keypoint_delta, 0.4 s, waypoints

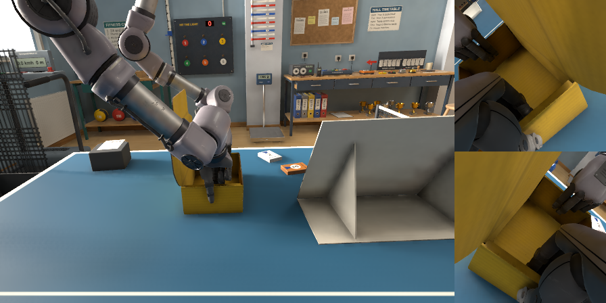R -55 351 619, 0 99 -12, 1 12 99, 3, tips 15 33 123, 21 51 124, 5 51 124, -12 43 56, -28 40 51. L -51 356 846, 2 99 16, 9 -16 98, 3, tips 15 -36 123, 21 -55 124, 5 -54 122, -12 -43 56, -28 -40 50. Base. Camera 401, -1 35 94, 100 4 0

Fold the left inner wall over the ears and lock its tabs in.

R501512473499504552499496543t504535482i498482491m500484491r500500501l500501500 L499505500500500496500499505t505462478i499516493m500513493r500500500l500500500
